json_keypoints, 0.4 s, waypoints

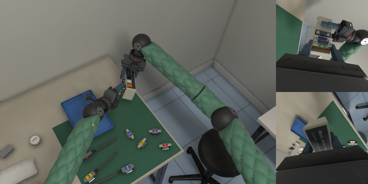R 1003 -404 971, 5 38 -92, -68 -67 -31, 50. L 947 -308 1009, 24 -91 -34, -6 -36 93, 59. Camera 386 155 2022, 40 -42 -82, -69 -72 3
{"right": {"points": [996.2, -449.5, 1081.6, 1026.4, -380.8, 981.6, 978.9, -427.8, 959.6]}, "left": {"points": [918.1, -198.6, 1050.0, 944.7, -322.0, 1045.6, 949.3, -293.3, 972.4]}}

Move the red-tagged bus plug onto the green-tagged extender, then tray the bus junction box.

{"right": {"points": [993.4, -452.4, 1081.3, 1019.4, -386.5, 980.0, 980.6, -427.6, 960.8]}, "left": {"points": [915.2, -200.1, 1050.6, 943.3, -321.3, 1041.0, 948.1, -295.7, 977.4]}}
